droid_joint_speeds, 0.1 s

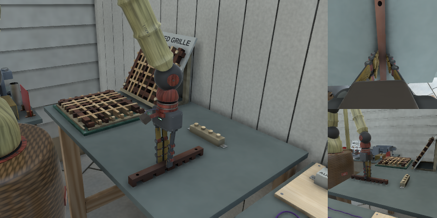R joints -2 15 37 101 -1 26 -19, 518 20 891, 0 -1 -100, 37 -93 1, 23. Torso joints 274. Base. Camera 277 -703 1386, 28 88 -39, 96 -29 2

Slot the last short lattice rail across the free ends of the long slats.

[0.01, -0.16, -0.07, 0.09, 0.00, 0.13, -0.01, 1.00, 0.000, 0.000, 0.000, 0.00]
